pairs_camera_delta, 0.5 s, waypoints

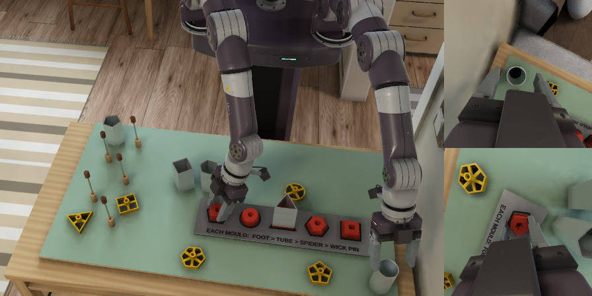R -11 161 1331, -30 73 62, -46 -68 58, 43. L 384 256 1142, 5 91 41, -99 8 -8, 74. Base. Camera 2018, 0 -65 -76

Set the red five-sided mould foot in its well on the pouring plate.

R: position x=+0 y=+4 z=+4 rotation rx=-0.1 ry=+0.1 rz=-0.1 grip=+22 | L: position x=-1 y=+2 z=+5 | base forward=+0 left=+0 turn_left=+0.0
